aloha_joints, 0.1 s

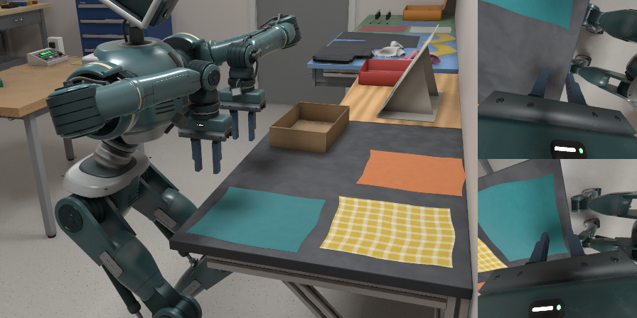R joints 116 60 -101 134 -73 90 -18, 313 -210 896, 0 0 -100, -100 -1 0, 34. L joints 107 20 -91 118 106 -87 7, 314 15 896, 0 0 -100, -100 1 0, 34. Torso joints 256. Base. Camera 802 -1211 1358, -35 86 -37, 93 37 -4
[1.862, 0.343, -1.592, 2.063, 1.851, -1.513, 0.129, 0.31, 2.021, 1.055, -1.768, 2.339, -1.273, 1.565, -0.315, 0.31, 0.256, 0.000, 0.000, 0.000]

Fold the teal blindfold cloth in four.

[1.862, 0.343, -1.592, 2.063, 1.851, -1.513, 0.130, 0.31, 2.021, 1.055, -1.768, 2.340, -1.273, 1.566, -0.315, 0.31, 0.256, 0.001, -0.025, -0.002]
